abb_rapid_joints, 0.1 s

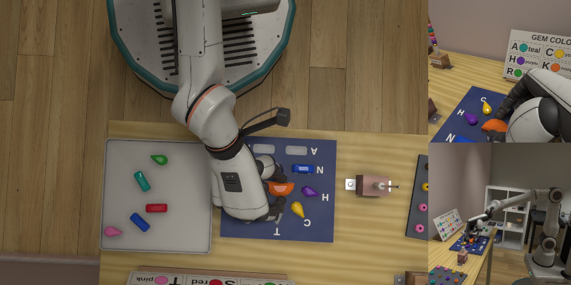R joints 6 -4 117 34 37 -24, 624 80 40, 9 51 -86, 98 -19 -1, 11, tips 21 44 176, 22 88 178, 10 63 90, -14 60 79, -31 60 72. Torso joints 285. Base. Camera 579 -42 1011, -7 1 -100, 15 99 0
MoveAbsJ [6.1,-3.8,117.1,33.6,36.8,-24.2], vmax, fine, tool0;
g_MoveTo 10.6;
Set_thumb [21.5,44.0,175.9];
Set_index [21.8,88.3,177.6];
Set_middle [9.7,63.5,89.7];
Set_ring [-14.0,60.3,79.4];
Set_little [-31.2,59.6,72.3];
Set_torso [285.0];
Set_base [0.0,0.0,0.0];

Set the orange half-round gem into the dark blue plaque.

MoveAbsJ [6.0,-3.6,117.7,34.7,36.1,-25.0], vmax, fine, tool0;
g_MoveTo 0.0;
Set_thumb [22.3,52.4,173.7];
Set_index [22.9,80.0,175.4];
Set_middle [9.6,63.6,89.8];
Set_ring [-14.2,60.7,79.0];
Set_little [-30.7,59.6,72.3];
